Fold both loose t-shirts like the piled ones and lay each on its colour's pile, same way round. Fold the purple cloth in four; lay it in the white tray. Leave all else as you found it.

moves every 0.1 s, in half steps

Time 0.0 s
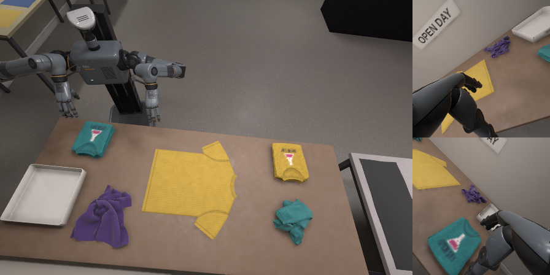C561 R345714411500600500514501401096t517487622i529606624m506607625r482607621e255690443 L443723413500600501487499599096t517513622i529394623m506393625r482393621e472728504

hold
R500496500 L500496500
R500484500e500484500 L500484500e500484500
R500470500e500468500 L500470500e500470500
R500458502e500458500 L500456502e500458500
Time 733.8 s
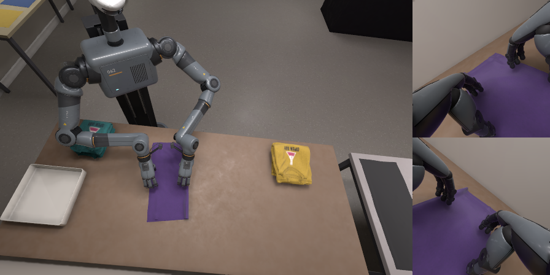C561 R448763333510599499513498401075t517501623i528592625m506592624r483592621e349715368 L487763335490599499504501600074t516499624i528408625m506408625r483408621e521698444

R500520502 L500518500
R498518502 L500516500
R500514502 L500514500
R500510500 L500512500
R500508500 L500510500
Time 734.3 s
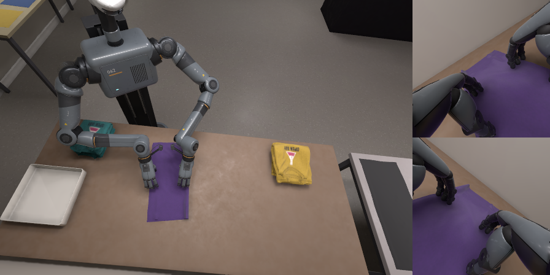C561 R448767333511599499513498401075t517501623i528592625m506592624r483592621e349716370 L487767335490599499504501600074t516499624i528408625m506408625r483408621e520699444

R500508500 L500506500
Rt500501500
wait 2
L500506500
L500508500
hold
Rt500502500r500498500 Lt501498500i500502500m500501500r500502500
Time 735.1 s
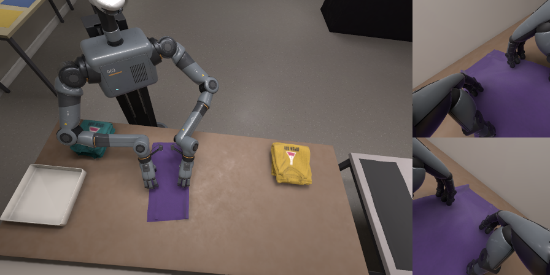C561 R448767333511599499513498401075t517501623i528592625m506593624r483592621e350716370 L487768335490600499504501600074t516499624i528408625m506408624r483408621e519700443

Rt500506500i500497500m500498500r501494500 Lt501495500i500504500m500502500r501506500
Rt500512501i500494501m500497501 Lt501487501i499508501m500504500
Rt501520500i499489500m500493500r500496500 Lt501476499i499513500m500508499r500505500
Rt502528498i499486500m500490500r500497500 Lt502471497i499515499m500510499r500504500
Rt502526497i499487499m500490499r500496500 Lt501475496i499513498m500510499r501506500
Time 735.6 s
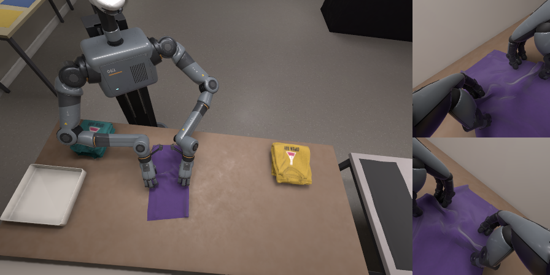C561 R448767334511599499513498401042t518523623i526578625m506585624r484585621e350716370 L487768335490600499504501600038t518475622i526424624m506417623r484415621e520700443

Rt501516497i499491499m500492499r501494500 Li499510499m500509500r501507500
Rt500501500i500498500m500496500r500496500 Lt500499500i500502500m500504500r500504500
Rt499489502i500503500m500497501r500497500 Lt499511502i500496501m500501501r500504500
Rt498480502i501509500m500502501r500502500 Lt499521503i501488501m500495501r500498500
Rt499481501i501508500 Lt499519502m500495501
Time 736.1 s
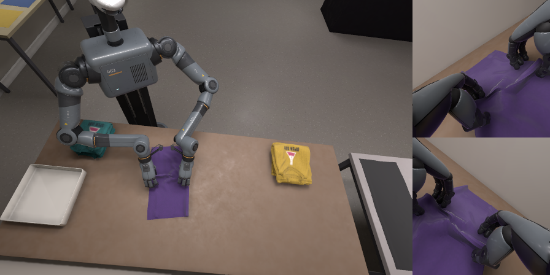C561 R448767333511599498513497401038t518524623i526577625m506581624r484581621e350716370 L487768335490600498504502600036t517476622i526424625m506422624r484420621e519700444

Rt499483501m500503501 L502506500500500500500t499517501m500494501r500497500
Rt499487501 L502508500t499513500
Rt499490500i500501500 Lt499510500i500499500m500499500
Rt499493500 Lm500501500
hold
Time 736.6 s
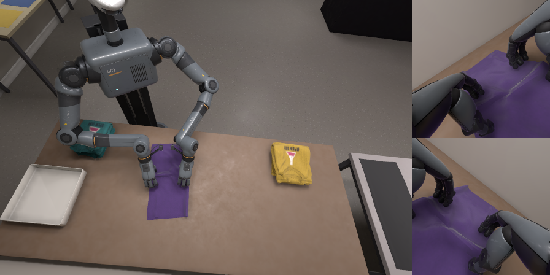C561 R448767333511599499513497401061t517505623i527582625m506582625r484583621e350716370 L487768335491600498504502600059t517493623i527418625m506417625r484417621e519700443

Rt499500500i500499500r500498500
Rt500509500i500496500m500498500r501494500 Lt500496500i500502500r500505500
Rt501516500i499493500m500496500 Lt501490500i500505500m500502500r501506500
Rt501521498i499491499m500495499 L502510502496498502500t501485499i499507499m500503499
R498510498498500500500t501521498i499490499m500493499r500496500 L502510500494498501500t501479498i499510499m500506499r500503500
Rt501511498m500493499r501494500 Lt501482498i499508499m500506499r500504500
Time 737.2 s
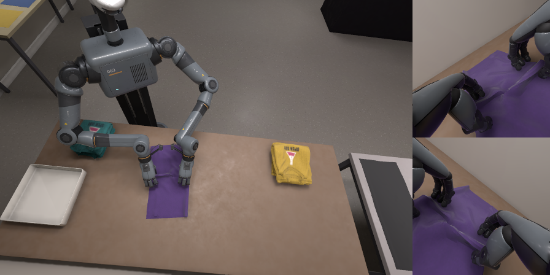C561 R448767334511599498513497401034t517524622i526572624m506578624r485576621e349716370 L487768335490599497503504600042t517481623i526426624m506421624r485423621e519701445

Rt500504500m500495500 Lt500489499i500506500m500506500r501506500
Rt500495501i500503501m500499501r500499500 L500508498498500500500t500498500m500505500r501507500
R500506500t499491502i501506501m500502501r500503500
Rt499489502i501507501r500505500 Lt499505501i500498500m500500501r500499500
R500508500498500500500t499491501i500502500m500501501r500502500 L500508500498500500500t499508502i500495501r500496500
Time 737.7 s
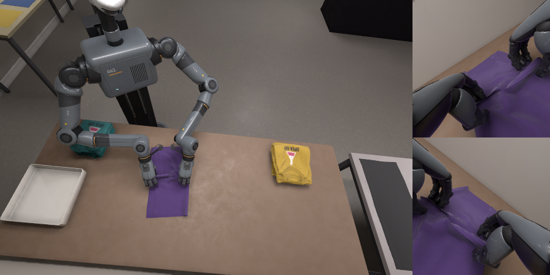C561 R448767333511599498513496401032t518525623i526573625m506574624r485574621e349716370 L487768335490599495503505600026t518472622i526431624m506427624r485430621e519701445

Rt499492501m500500501 Lt499509502i500495501m500498501r500495500
R498508502t499498501m500501500r500496500 L502508502t499507502i500499500m500501500r500499500
R498508502500500502500t500504500i500498500m500499500r500495500 L502510502498500502500t499508502
Rt500509499i500495500m500498500 L502510502i500501500
Rt500511498i500494499m500496499r500497500 L502510504500500500500t499508501
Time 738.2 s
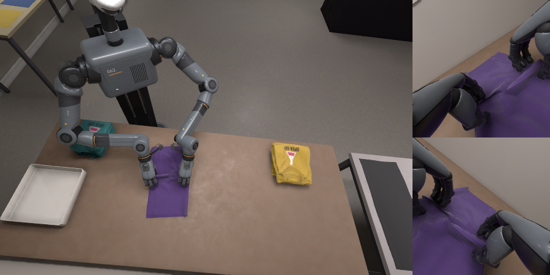C561 R448767334511599497513495401034t518524623i526573625m506575625r485572621e349717370 L487768335490599493504507600031t517475623i526428624m506427624r485427621e519702446

Rr500497500 L502512502t499508501
Rt500502500m500497500r500497500 Lt499508501
R500506500t500498501i500500501 Lt499508501
R500506500500500500500t499496502i500501501m500499501r500498500 Lt499508501
Rt499496501r500498500
Rm500499500r500498500 Lt499508501
Rr500498500
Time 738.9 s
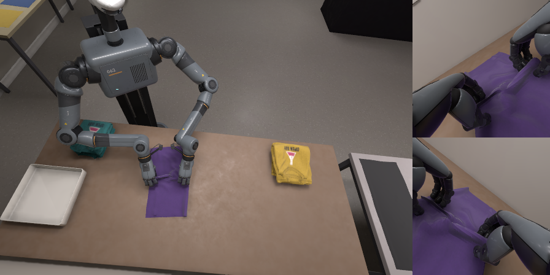C561 R448767333511599496513494401022t518532622i526569625m506571624r486565621e349717370 L487768335490599493504507600035t517479624i526428625m506427624r485427621e519702446

hold
Rt499496501 Lt499507500
Rt499494501i500501500r500502500 L502514504504500500500
Rt499493501i500501500m500499500r500504500 Lt499500500i500501500r500505500
R500508500500500500500i500500501r500504500 L502512502t500492499i500504499m500502500r501506500
R500508502498500500500t500496501i500498500m500497500r500501500 Lt500496500i500504500m500504500r500503500
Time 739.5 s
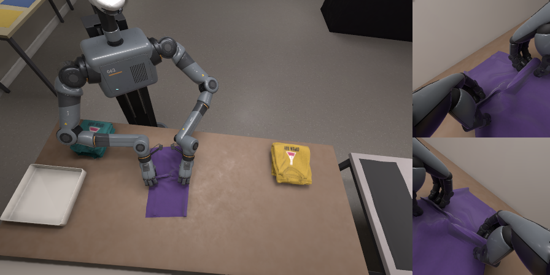C561 R448767333512599496513494401024t517529622i526570625m506570624r485569621e349717370 L487768335490599495504505600031t517477623i526430624m506429624r486432621e519701445

Rt500502500i500497499m500499500r500497500 Lt500496500i500502500m500501500r500503500
R500510500498500502500t501510498i499493498m500497499 Lt501487497i499507498m500504499r500503500
Rt502518495i499489497m500495499r500497500 L502510500498500500500t502476493i499514496m500507498r500504500
R500508498t502522492i499488496m500494498 L502510498t502475492i499514496m500508498
R500506500498500500500t502517494i499490497m500494499r500498500 L502508500498500500500t502483494i499510497m500507498r500503500
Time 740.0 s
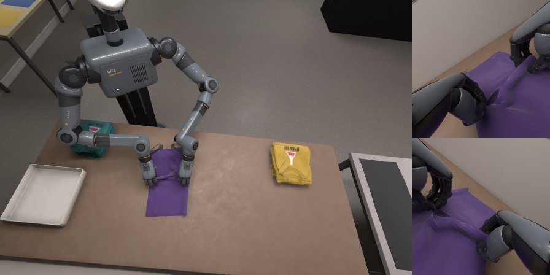C561 R448768333511599494513492401001t518544619i525560622m506565623r486564621e349717370 L487768335490599494504506600001t518457618i525441622m506436623r486436621e519701446

Rt501509496i499494498r500498500 Lt501491497i499507498m500505499r500504500
Rt501506498i500494499r500497500 Lt501494499i499507499r500504500
Rt500503499i500495499r500497500 Lt500497500i500506500m500503500r500504500
Rt500500501i500497500m500498500 Lt500501501i500504500r500503500
Rt499497502i500499500m500499501r500498500 Lt499503502i500503500m500502501r500504500
Rt499495502i500500501m500500501 Lt499504502i500502500
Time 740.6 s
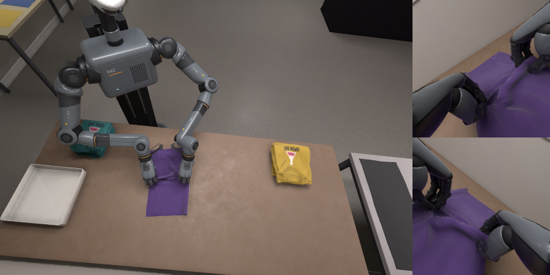C561 R448768333511599493513491401002t518543620i525560623m506563623r486560621e349717371 L487768335490599493504507600001t518459620i525442624m506439623r486442621e519702446

Rt499495502i500501501r500498500 Lt499505502i500501500r500503500
Rt499495502
Ri500501500 Lt499504501r500502500
Rt500495501r500499500 Lt499504501i500499500
Rt500495501r500499500 Li500499501
Rm500500501 Lt500504501m500499501
R500506502500500500500t499495502i500501501m500501501r500501500 L502508502500500500500
Ri500498501m500497501 L502508502498500500500
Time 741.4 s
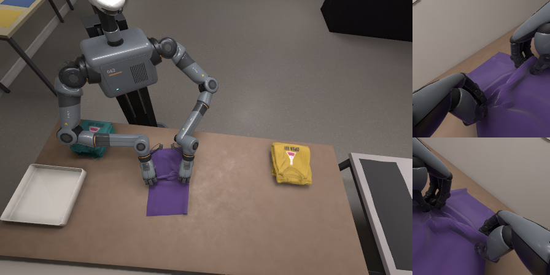C561 R448767333512599492513491401007t518538622i525561624m506563624r486558621e349717371 L487768335490599493504507600006t518463622i525442625m506440624r487445621e519702446

R500508502498500500500i500501500m500501500r500499500
Rt500507498i500494498m500497499r500498500 Lt499504502i500499500r500499500
Rt502518493i499488496m500494498r500497500 Li500498500r500497500
R498508500t503523490i499485495m500492498 Lt499510501i501492500m500493500r499493499
Ri499488495m500493498 Lt499507501i500495500m500496500r499493500
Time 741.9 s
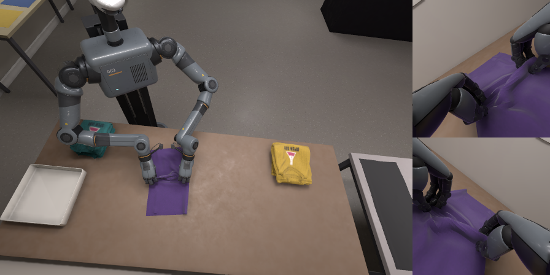C561 R448767333512599491513490401000t517543621i524557624m506560623r487556621e349717371 L487768335490599492504508600008t517463623i525439625m506439624r486442621e519702447

R500504500500500500500i499487495r500499500 L502510500502498500500t499511501i501495500m500494500r499491500
Rt503520491m500494498 L502510500504498500500t499510502i500499500m500498501r500496500
R500502500m500493498r500499500 L502510502504500500500t499517501i501494500m500494500r499493500
R500500500r500499500 L502510502504500500500t499515501i500497500m500498500r500497500
R500498500i499485494m500493497 L502510502504500500500t499519501i501495500m500494500r499494500
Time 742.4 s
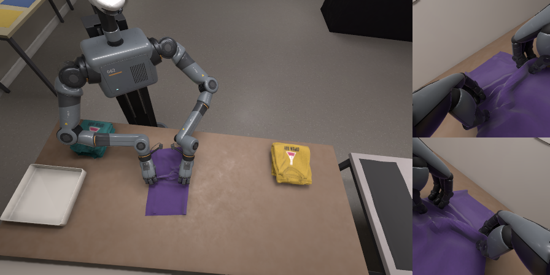C561 R448767334512599491513489401000t517544621i525558624m506559624r487555621e349717371 L487768335490599494504506600025t517473622i525431625m506431624r485431621e519702446

R500498500t503520490m500493497r500499500 Li500499500m500498500r500498500
L502512502502500498500t499518500i501494500m500493500r499493500
L502512504502500498500t499513500i500497500m500498500r500498500
R500500498 L502512504502500500500t499517500i501493500m500493500r499493500
L502512502502500500500
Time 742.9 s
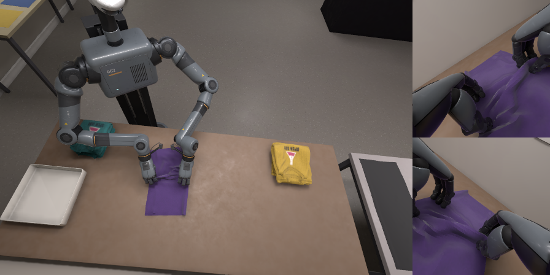C561 R448767334512599491513489401000t517544621i524558624m506559624r487554621e349717371 L487768335490599496504504600046t517488623i526426625m506425624r485425621e519701445

L502512502502500500500t499516499i501491500m500491500r499491500
Lt499511499i500495500m500495500r500495500
Lt499511499i501493500m500493500r499493500
L502510504500500500500t499508499i501494500m500494500r499494500
Lt499507499i501494500m500494500r499494500
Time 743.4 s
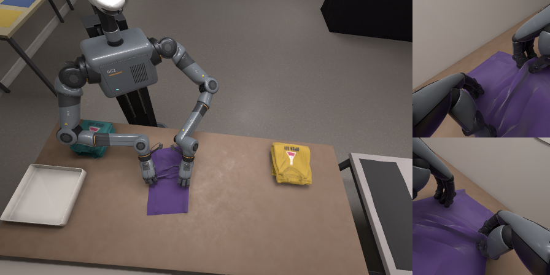C561 R448767333512599491513489401000t517544621i524558624m506559624r487554621e349717371 L487768335490599498504503600071t517502622i527415625m506415624r484414621e519700444

L502510502500500500500t499506500i500495500m500494500r500495500
Lt499504500m500493500
Lt499502500i500498500m500493501
hold
Lt499495501i500502500m500502500r500505500
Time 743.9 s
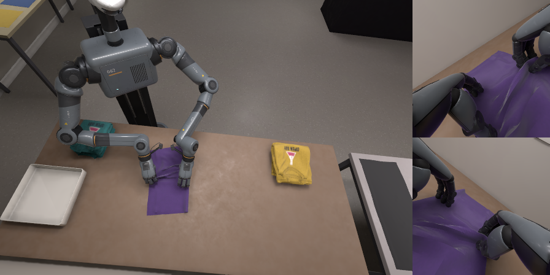C561 R448767334512599491513489401000t517544621i524558624m506559624r487554621e349717371 L487768335490599498504502600078t517504623i528410625m506410624r483409621e519700444

Lt500489502i500505500m500504500r501507500
Lt500486502i500507500m500505500
Lt500488501i500504500m500504500r500504500
Lt499492500r500503500
Lt499496500m500502500r500503500
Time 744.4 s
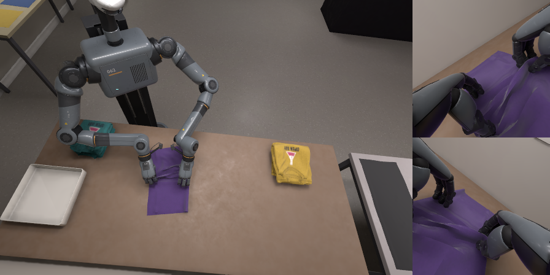C561 R448767334512599491513489401000t517544621i524558624m506559624r487554621e349717371 L487768335490599499504502600064t518497624i527416625m506415624r484418621e519700444

R502502498 Lm500502500r500503500
Lr500503500
R500502498 Lt499498500
R500502498
Lt499499500i500499500
hold
L502510502t499498500
L502504502498500498500i500498500m500498500r500497500
L502496502t499497500m500497500r499493500
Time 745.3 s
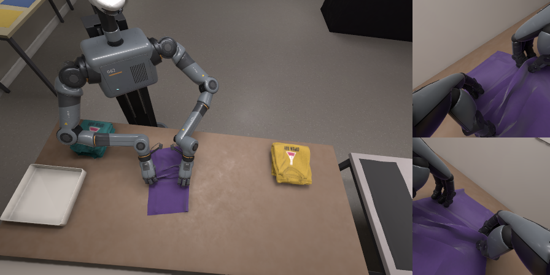C561 R448767333512599491513489401000t517544621i524558624m506559624r487554621e349717371 L487768335491600498504502600065t517496624i527414625m506416624r484419621e519700444

L500488500498498496500i500498500m500496500r499492500
L500484500499498494500t500496500i500501500m500500501r500497500
L498488502498498496500t500495500i500503500m500502500r500504500
L500494504498496496500t501488500i499507500m500505500r501506500e504498502
L499498508t500498500i500502500m500503500r500502500
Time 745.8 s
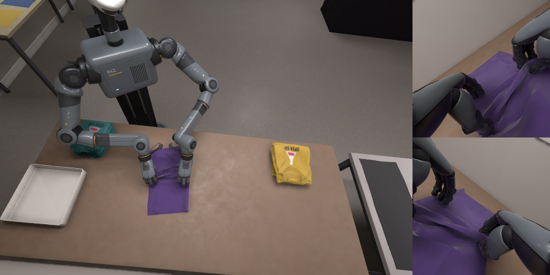C561 R448767333512599491513490401000t517544621i524558624m506559624r487554621e349717371 L487765336495600497501503600053t517487624i527418625m506417625r484419621e520700445

L501498510500496498500t500496500i500504500m500505500r500503500
L500500514500496498500t500494500i500504500m500503500r500502500
L498500514500496496500t500501500i500501500m500501500r500501500
L498500516498494496500t500501500i500501500m500501500r500503500
L498502516498494498500t500494499i500505499m500504499r500504500
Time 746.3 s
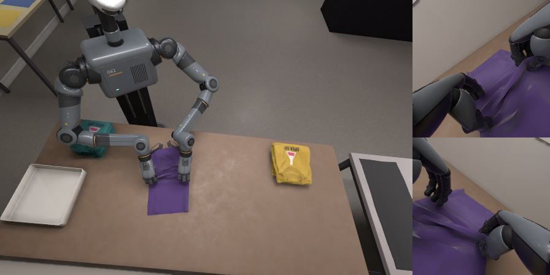C561 R448767333512599491513490401000t517544621i524558624m506559624r487554621e349717371 L487765340498600496497503600049t517486624i526421625m506420625r485421621e520701448

L500502518500494498500t500497500i500504500m500504500r500503500
L498502516500496498500t500493499i500504500r500505500
L499506508500498498500t500501500i500499500r500502500
L500510502i500499500r500499500
L500512500r500498500
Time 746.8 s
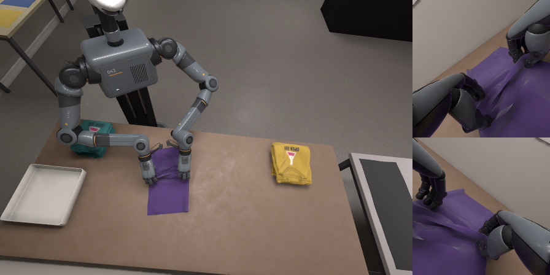C561 R448767333512599491513489401000t517544621i524558624m506559624r487554621e349717371 L487767342499600497494503600042t517482623i526424625m506424625r485424621e520703450

L500514500
L500512500
L500510502
hold
hold
Lt499501501
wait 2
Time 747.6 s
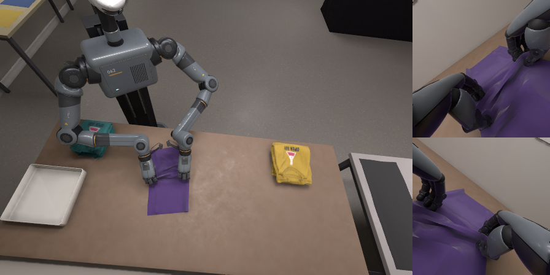C561 R448767333512599491513489401000t517544621i524558624m506559624r487554621e349717371 L487768342499600497495503600042t517482624i526424625m506424625r485424621e519703450

L500510500498498500500
Lt500499500r500503500
L502510502498500500500t501493499i500503500m500502500r501506500
Lt501499500i500501500m500501500r500502500
L502510502496500500500t500499500i500501500r500502500
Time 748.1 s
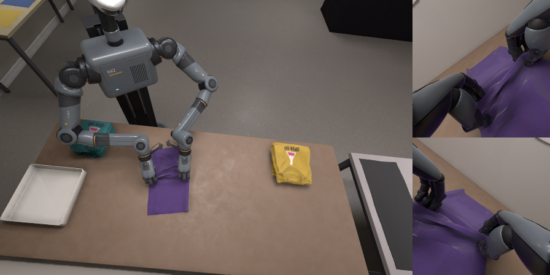C561 R448767333512599491513489401000t517544621i524558624m506559624r487554621e349717371 L487768342499600496494504600038t517480623i526425625m506425625r485428621e519704451

Lt501489498i500505499m500503499r500502500
Lt502478495i499511498m500506498
L502510500496500500500t503472492i499515497m500509498r500502500
Lt502479493i499513497m500508498r500503500
L500502500496500500500t501489496i499509498m500507499r500505500
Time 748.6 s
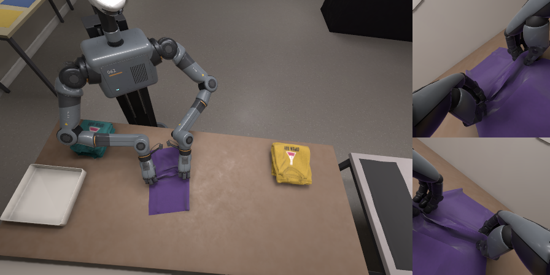C561 R448767333512599491513490401000t517544621i524558624m506559624r487554621e349717371 L487769342499600493494507600007t519458618i525437622m506432623r485430621e519705452

Lt500497500i500506499m500505500r501506500
Lt499503503i500503500m500503501r500505500
Lt499506504i500501501r500504500
Lt499507503i500500501r500504500
Lt499506503i500499501m500501501r500504500
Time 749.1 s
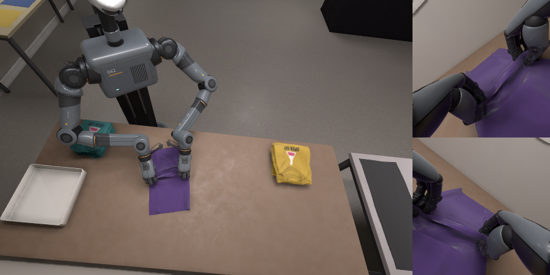C561 R448767333512599491513489401000t517544621i524558624m506559624r487554621e349717371 L487769342500600492494508600005t518460621i525440623m506437623r486438621e518705453

Lt499505502
Lt500505502i500498501r500502500
Lr500502500
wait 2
L500506502498500500500t499505501
L500508502494500499500t499506501r500498500
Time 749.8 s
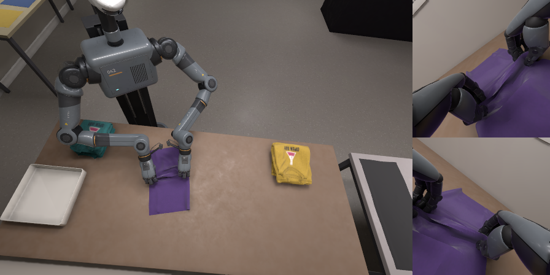C561 R448767333512599491513489401000t517544621i524558624m506559624r487554621e349717371 L487768342500600491494509599008t518462622i525438624m506438624r486442621e518706453

L502508504492500499500t499507501r500496500
L502508504490500501500t500506502r500498500
L502508502492500501500t500505502r500501500
L502508502494498499500t500496500i500505499m500502500r500503500
Lt501487495i499510496m500505498
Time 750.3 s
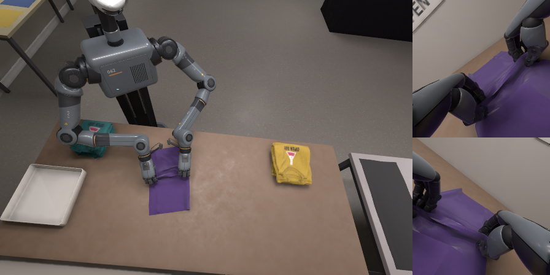C561 R448767333512599491513489401000t517544621i524558624m506559624r487554621e349717371 L487768342500599484495516599009t518463622i525438624m506438624r486441621e517708457

Lt502479491i499515495m500508497r500502500
Lt502482492r500502500
hold
Lt503482492i499513495m500506498r500502500
Lt503481492i499514495
hold
Lm500507498r500501500
Lt503480491i499515494r500502500
hold
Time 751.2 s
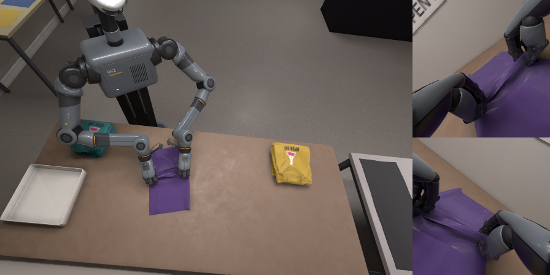C561 R448767333512599491513489401000t517544621i524558624m506559624r487554621e349717371 L487769342500599483494517598000t517458621i525441624m506442624r487445622e516709457

Li499516494m500507497
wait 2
L500504500m500508497r500501499
L500500500t503479490
R500500498500498500500 L500496500502502502500
R500496500 L500490500r500501500
R502494500500496500500 L498482500502500502500i499516494
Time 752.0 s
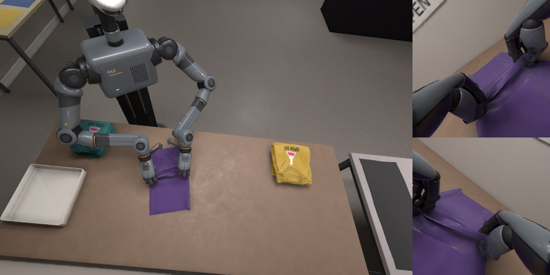C561 R448766333512599491514489402000t517544621i524558624m506559624r487554621e348717371 L487767342499599484495516599000t517458621i525442624m506443624r487447621e517708457

R502494500e499492492 L498478500502500502500
R500492500500496500500 L500476500502500502500
R500490500500494500500 L500474498504498504500t503478490
R502484500500490500500 L500470498503496506500
R502480500500490500500 L498468498503498506500
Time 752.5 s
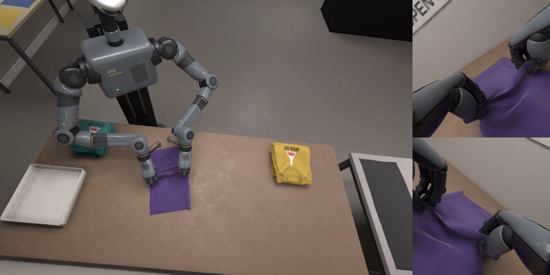C561 R449764333512599492521489403000t517544621i524558624m506559624r487554621e347715369 L487760342495599486492514599000t517458622i525442625m506443624r487447621e520704456

R500476500500492500500 L500466500504498504500m500508497r500501500e517478492
R500472500500490500500 L500462498504498504500
R502474502500492500500 L498466498504498504500i499517493
R502478502500494500500 L500472500504498504500
R500488500 L500482500
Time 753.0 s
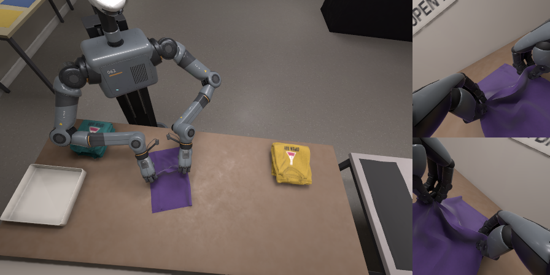C561 R449757334513599493527489404000t517544621i524558624m506559624r487554621e345713367 L486752342491599489489510599000t517458622i524442625m506443624r487448621e523700455

R500496500
hold
R500500500
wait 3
R500498502
hold
hold
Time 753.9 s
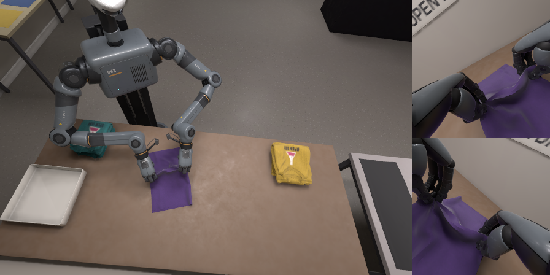C561 R449757334513599493527489404000t517544621i524558624m506559624r487554621e345713367 L486752341491599489489510599000t517458622i524442625m506443624r487448621e523699454

R498498500 L500498500
R498490500 L500490500
R500480500 L500480500
R502468502e501488490 L500468502
R500460502 L500460502
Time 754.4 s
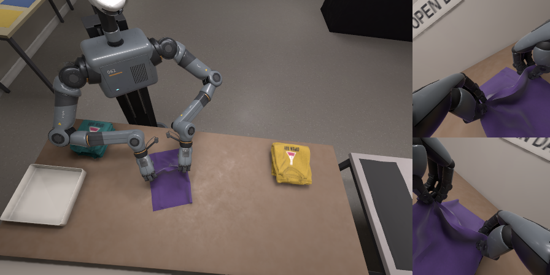C561 R449752334513599493527489404000t517544621i524558624m506559624r487554621e345712366 L486746342491599489489510599000t517458622i524442625m506443624r487448621e524698454

R500458500 L500456500
R500458500 L498458500
R500458500 L500458500
R500460500 L500460500
R500462500 L500460500
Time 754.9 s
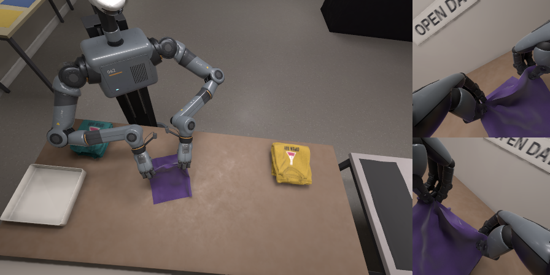C561 R449741334513599493527489404000t517544621i524558624m506559624r487554621e345710364 L486735341491599489489510599000t517458622i524442625m506443624r487448621e527693453

R500462500 L500464502
R500464500e506490487 L500466502
R500464500e506488485 L500466500
R500468500 L500468500
R502468500 L498468500
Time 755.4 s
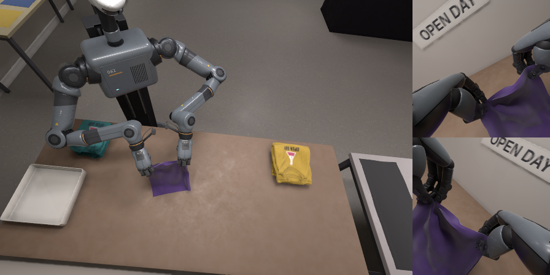C561 R449731334513599493527489404000t517544621i524558624m506559624r487554621e346707361 L486726341491599489489510599000t517458622i524442625m506443624r487448621e528689453

R500470502 L498470500
R500472502 L500470500e507480495
R500474500 L500474502
R500474500 L500474502
R500474500 L500474500
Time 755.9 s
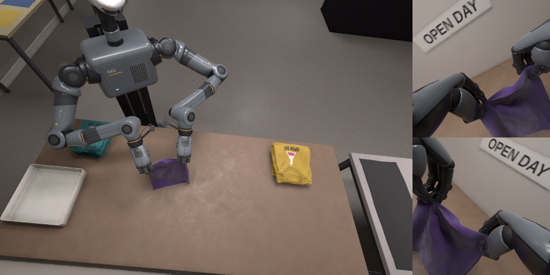C561 R449724334513599493527489404000t517544621i524558624m506559624r487554621e348706359 L486719341491599489489510599000t517458622i524442625m506443624r487448621e530685451

R500474500 L500474500
R500474502 L500476500
R500474502 L500476500
R500474500 L500474500
R500474500 L498474500
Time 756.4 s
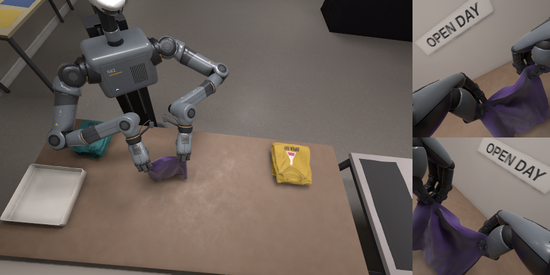C561 R449717334513599493527489404000t517544621i524558624m506559624r487554621e350705357 L486712341491599489489510599000t517458622i524442625m506443624r487448621e531682450

R500474500 L500474500
R500474500 L500474500
R500474500 L500474502
R500474500 L500474502500502498500
R500472500e508488487 L500472500
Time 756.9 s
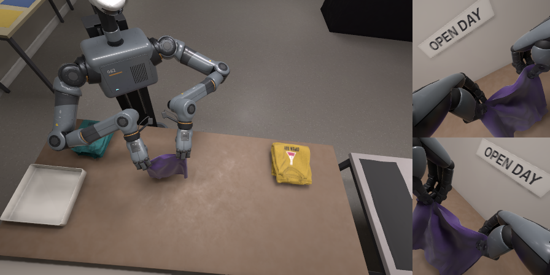C561 R449711334513599493527489404000t517544621i524558624m506559624r487554621e353703355 L486706341491599489489510599000t517458622i524442625m506443624r487448621e532679449

R500472500 L498472500
R500474500 L498474500
R500474502 L500474500
R500478502 L500478500
R500484500 L500484500
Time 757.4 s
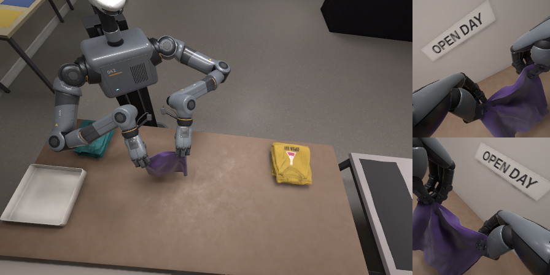C561 R449704334513599493527489404000t517544621i524558624m506559624r487554621e355701353 L486699341492599489489510599000t517458622i524442625m506443624r487448621e532677448

R500492500
L500498500
hold
hold
hold
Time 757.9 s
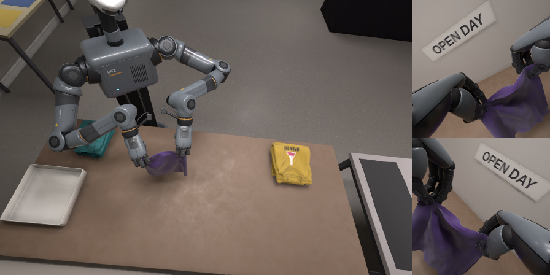C561 R449703334513599493528489404000t517544621i524558624m506559624r487554621e355701353 L486698341492599489489510599000t517458622i524442625m506443624r487448621e532676447

hold
hold
hold
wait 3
B500500497
B500500489
